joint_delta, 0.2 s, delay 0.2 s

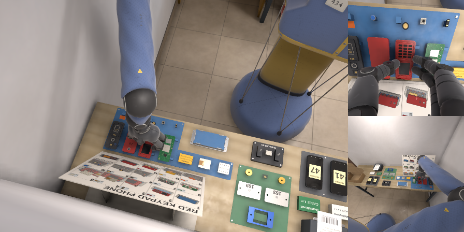R joints 111 50 -126 93 -69 11 28, 801 -462 33, 1 0 -100, -22 98 0, 30, tips 0 -27 177, 15 26 178, -15 26 178. Torso joints 615. Base. Camera 1007 -214 1012, -33 -20 -92, -46 89 -3

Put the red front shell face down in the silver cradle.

R500500500500500500500481t500507499i500495500m500495500 B500500500
